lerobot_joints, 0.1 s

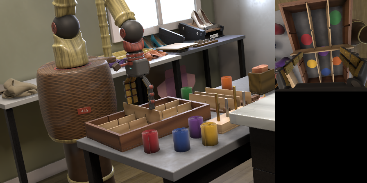R joints -17 18 47 76 0 39 -87, 593 171 92, 0 -1 -100, -97 -24 0, 132. Torso joints 283. Camera 2051 -202 498, -95 24 -23, 27 95 -14
{"j1.pos": -16.9, "j2.pos": 17.8, "j3.pos": 46.9, "j4.pos": 75.9, "j5.pos": -0.5, "j6.pos": 39.2, "j7.pos": -86.7, "grip.pos": 100, "t1.pos": 283.3}

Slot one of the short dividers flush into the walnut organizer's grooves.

{"j1.pos": -16.9, "j2.pos": 18.8, "j3.pos": 47.4, "j4.pos": 75.6, "j5.pos": -0.5, "j6.pos": 38.2, "j7.pos": -86.6, "grip.pos": 100, "t1.pos": 283.2}
